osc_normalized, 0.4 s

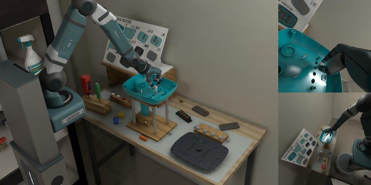R 545 -134 277, 6 -5 -100, 97 -25 7, 4, tips 15 34 124, 15 60 126, 7 45 63. Base. Camera -513 -1163 1194, 57 62 -54, 70 -71 -7

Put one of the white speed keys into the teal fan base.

[-0.001, 0.000, -0.023, 0.000, 0.000, 0.000, 1.00, 0.000, 0.000, 0.000, 0.000, 0.000, 0.000, 0.000, 0.000, 0.000, 0.000, 0.000, 0.000]
